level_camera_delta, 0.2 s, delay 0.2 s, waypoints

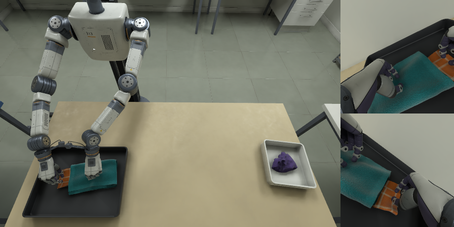R -562 969 205, 17 97 -18, 18 -21 -96, 4, tips 15 33 123, 15 61 125, 6 44 74, -10 40 66, -21 39 59. L -396 952 229, -17 98 -6, -16 4 99, 6, tips 16 -32 122, 16 -64 124, 7 -43 70, -10 -41 63, -21 -39 56. Base. Camera 992, 1 84 54, 100 -2 0

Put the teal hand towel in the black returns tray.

R499502504497500499496t501510497i502488496m500500497r500500497l500500497 L499500501501500500502t499502501i499499501m500500498r500500497l500500498 B500500500
